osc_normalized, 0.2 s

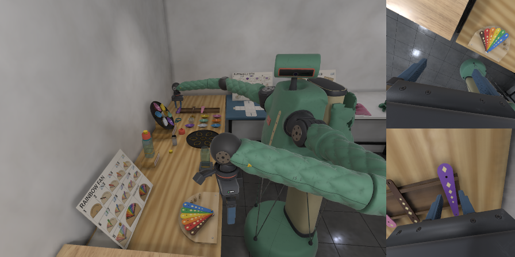R 685 -1008 54, 0 0 -100, 97 -23 0, 38. L 556 613 383, 0 0 -100, 0 -100 0, 110. Base. Camera 668 1114 934, -5 -88 -47, -99 9 -7

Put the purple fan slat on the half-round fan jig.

[0.003, 0.001, -0.064, 0.000, 0.000, 0.000, 0.31, 0.002, 0.000, -0.001, 0.000, 0.000, 0.000, -1.00, 0.000, 0.000, 0.000]
